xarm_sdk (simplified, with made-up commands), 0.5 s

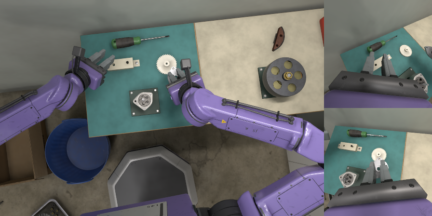R 488 -197 108, 60 15 -79, 26 -97 1, 17. L 583 3 110, 55 -53 -65, -69 -72 1, 24. Camera 320 -127 930, 9 -1 -100, -19 -98 -1
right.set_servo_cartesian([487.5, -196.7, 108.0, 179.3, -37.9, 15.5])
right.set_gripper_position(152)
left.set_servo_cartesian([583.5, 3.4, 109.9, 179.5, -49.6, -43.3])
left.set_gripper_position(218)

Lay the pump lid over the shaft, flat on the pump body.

right.set_servo_cartesian([470.7, -156.1, 124.4, 179.2, -37.9, -9.6])
right.set_gripper_position(0)
left.set_servo_cartesian([583.5, 3.5, 109.9, 179.5, -49.6, -43.3])
